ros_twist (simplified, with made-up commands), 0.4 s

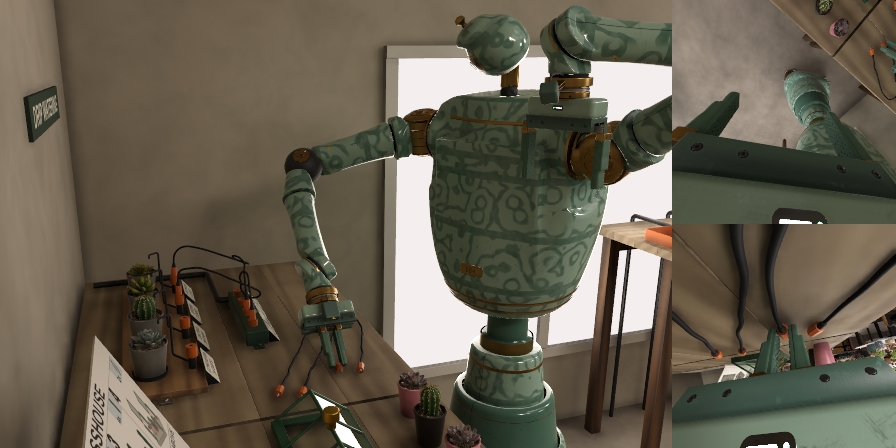R 479 -69 17, 26 65 -71, -93 36 -1, 13. L 330 309 431, 0 0 -100, 1 -100 0, 110. Base. Camera 1240 855 613, -62 -75 -25, -77 64 -1

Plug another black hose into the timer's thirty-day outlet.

right_twist: {linear: {x: -0.001, y: -0.004, z: 0.015}, angular: {x: -0.02, y: -0.02, z: 0.02}}
right_gripper: {position: 0.000}
left_twist: {linear: {x: 0.000, y: 0.000, z: 0.000}, angular: {x: 0.00, y: 0.00, z: 0.00}}
left_gripper: {position: 0.110}
cmd_vel: {linear: {x: 0.000, y: 0.000}, angular: {z: 0.000}}
